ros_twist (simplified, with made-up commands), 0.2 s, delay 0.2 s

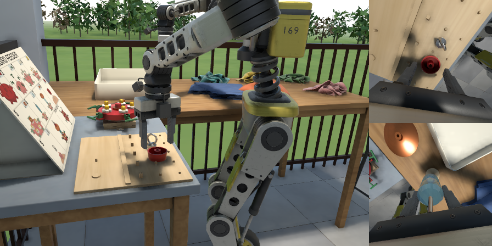R 371 -250 985, 0 0 -100, 2 -100 0, 57. L 294 332 859, 0 0 -100, -80 -60 0, 66. Base. Camera 157 1058 1163, 9 -94 -32, -99 -10 3

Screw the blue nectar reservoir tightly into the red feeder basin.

right_twist: {linear: {x: 0.088, y: 0.229, z: 0.041}, angular: {x: -0.01, y: 0.00, z: 0.54}}
right_gripper: {position: 0.047}
left_twist: {linear: {x: 0.000, y: 0.000, z: 0.000}, angular: {x: 0.00, y: 0.00, z: 0.00}}
left_gripper: {position: 0.066}
cmd_vel: {linear: {x: 0.000, y: 0.000}, angular: {z: 0.00}}
